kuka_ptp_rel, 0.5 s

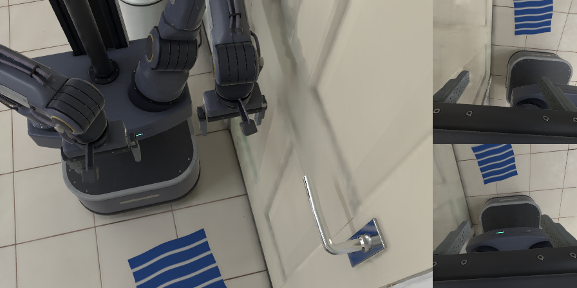R joints -39 26 9 82 -17 88 50, 376 19 822, 0 0 -100, 0 -100 0, 110. L joints 1 -5 4 102 -20 85 5, 340 288 805, 0 0 -100, 0 -100 0, 110. Torso joints 189. Camera 766 159 1645, -42 9 -90, 22 98 0

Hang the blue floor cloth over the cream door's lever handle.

R: PTP_REL {A1 -0.38, A2 0.01, A3 -0.28, A4 -0.97, A5 0.14, A6 0.92, A7 -0.19}
L: PTP_REL {A1 0.08, A2 -0.02, A3 0.57, A4 -0.92, A5 0.09, A6 1.03, A7 0.13}
SET_torso({t1 -44.5})
